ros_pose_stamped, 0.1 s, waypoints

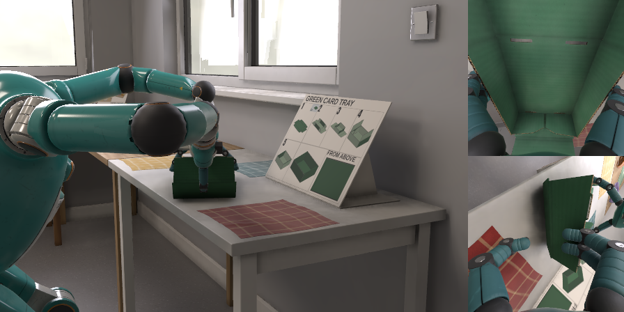R 490 -100 82, 22 67 -71, 23 67 70, 45, tips 0 -32 130, 12 31 131, -12 30 130. L 563 125 46, -6 -13 -99, 95 -33 -1, 126, tips 0 97 130, 12 -94 134, -12 -93 134. Base. Camera 65 -1405 365, 36 92 -17, 93 -36 -1
right_pose: {position: {x: 0.4901, y: -0.1001, z: 0.0817}, orientation: {x: 0.147, y: 0.913, z: 0.377, w: 0.058}}
right_gripper: {position: 0.0452}
right_thumb: {thumb_x: 0.0000, thumb_y: -0.0318, thumb_z: 0.1298}
right_index: {index_x: 0.0115, index_y: 0.0305, index_z: 0.1306}
right_middle: {middle_x: -0.0115, middle_y: 0.0304, middle_z: 0.1304}
left_pose: {position: {x: 0.5629, y: 0.1248, z: 0.0464}, orientation: {x: 0.812, y: 0.580, z: -0.061, w: 0.035}}
left_gripper: {position: 0.1261}
left_thumb: {thumb_x: 0.0000, thumb_y: 0.0968, thumb_z: 0.1302}
left_index: {index_x: 0.0115, index_y: -0.0938, index_z: 0.1336}
left_middle: {middle_x: -0.0115, middle_y: -0.0925, middle_z: 0.1344}
base: {forward: 0.0000, left: 0.0000, turn_left: 0.000}

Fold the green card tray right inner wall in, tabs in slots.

right_pose: {position: {x: 0.4919, y: -0.0955, z: 0.0706}, orientation: {x: 0.148, y: 0.913, z: 0.376, w: 0.058}}
right_gripper: {position: 0.0445}
right_thumb: {thumb_x: 0.0000, thumb_y: -0.0318, thumb_z: 0.1297}
right_index: {index_x: 0.0115, index_y: 0.0303, index_z: 0.1305}
right_middle: {middle_x: -0.0115, middle_y: 0.0302, middle_z: 0.1303}
left_pose: {position: {x: 0.5640, y: 0.1243, z: 0.0451}, orientation: {x: 0.811, y: 0.580, z: -0.063, w: 0.032}}
left_thumb: {thumb_x: 0.0000, thumb_y: 0.0952, thumb_z: 0.1316}
left_index: {index_x: 0.0115, index_y: -0.0945, index_z: 0.1327}
left_middle: {middle_x: -0.0115, middle_y: -0.0902, middle_z: 0.1362}
base: {forward: 0.0007, left: 0.0000, turn_left: 0.000}
